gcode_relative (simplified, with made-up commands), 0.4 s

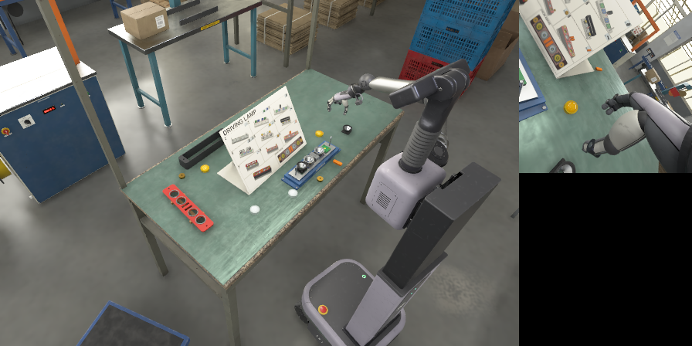R 579 -289 940, -1 0 -100, 89 46 -1, 59, tips 12 4 105, 20 75 105, 6 75 105, -8 33 55. Base. Camera -246 788 1915, 54 -41 -74, -59 -81 1

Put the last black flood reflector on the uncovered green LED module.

G91 G1 X0.6 Y-0.2 Z-0.4 A0.0 B0.0 C0.0 S59.1
M100 (base) 30.9 35.5 -9.6
